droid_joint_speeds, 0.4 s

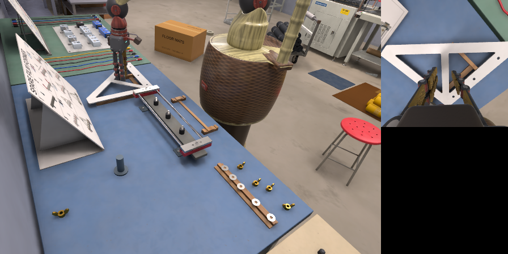R joints 16 23 40 89 1 28 16, 551 -146 72, -1 1 -100, -55 -84 -1, 40. Torso joints 318. Base. Camera 702 879 605, -36 -69 -63, -92 38 11

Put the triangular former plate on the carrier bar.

[0.01, 0.04, 0.02, -0.02, 0.00, -0.05, 0.02, 0.69, 0.000, 0.000, 0.000, 0.000]
